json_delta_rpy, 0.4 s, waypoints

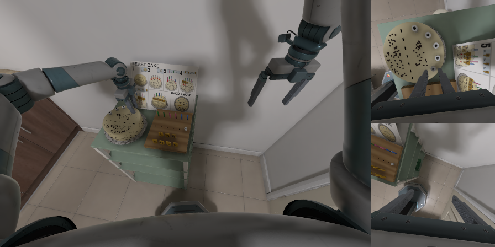R 491 -347 333, -1 0 -100, 0 -100 0, 128. L 685 265 119, 0 0 -100, 98 -22 0, 34. Base. Camera 130 -2 712, 59 -4 -81, -6 -100 0

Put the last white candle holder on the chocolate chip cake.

{"right": {"position": {"x": 0.1, "y": -0.6, "z": -0.3}}, "left": {"position": {"x": -50.7, "y": -143.7, "z": 14.1}, "rotation": {"roll": 0.1, "pitch": 0.1, "yaw": -0.1}}}
